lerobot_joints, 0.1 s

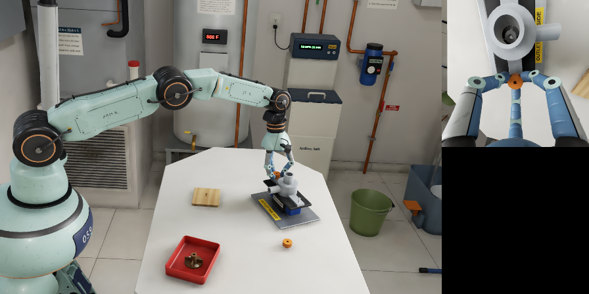R joints -24 62 40 -13 70 -142, 651 254 94, 11 -13 -99, -98 17 -13, 22, tips 0 -19 147, 17 9 147, -16 11 147. Torso joints 302. Base. Camera 474 -980 807, -1 89 -45, 100 4 5
{"j1.pos": -24.4, "j2.pos": 61.9, "j3.pos": 40.4, "j4.pos": -12.7, "j5.pos": 70.3, "j6.pos": -141.6, "grip.pos": 16, "thumb_x.pos": 0.0, "thumb_y.pos": -19.1, "thumb_z.pos": 146.5, "index_x.pos": 16.8, "index_y.pos": 9.2, "index_z.pos": 146.5, "middle_x.pos": -15.8, "middle_y.pos": 10.6, "middle_z.pos": 146.5, "t1.pos": 302.4, "forward.pos": 0.0, "left.pos": 0.0, "turn_left.pos": 0.0}

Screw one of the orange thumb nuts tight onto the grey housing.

{"j1.pos": -24.4, "j2.pos": 62.1, "j3.pos": 39.8, "j4.pos": -12.6, "j5.pos": 70.8, "j6.pos": -116.9, "grip.pos": 5, "thumb_x.pos": 0.0, "thumb_y.pos": -11.0, "thumb_z.pos": 143.3, "index_x.pos": 7.3, "index_y.pos": 4.4, "index_z.pos": 141.5, "middle_x.pos": -6.3, "middle_y.pos": 3.4, "middle_z.pos": 141.8, "t1.pos": 302.4, "forward.pos": 0.1, "left.pos": 0.0, "turn_left.pos": 0.0}
